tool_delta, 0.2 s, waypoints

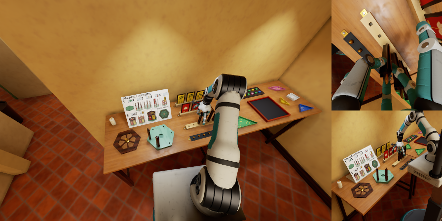R 312 833 655, 0 100 0, 96 1 28, 7, tips 0 -13 146, 91 -30 144, 6 9 146, -7 9 146, -90 -29 145. Base. Camera 1816, 0 76 64, 100 0 0

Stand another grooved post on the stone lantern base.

R501498456500500500497t500522484i498501501m488483487r513483486l500500500 B500500500
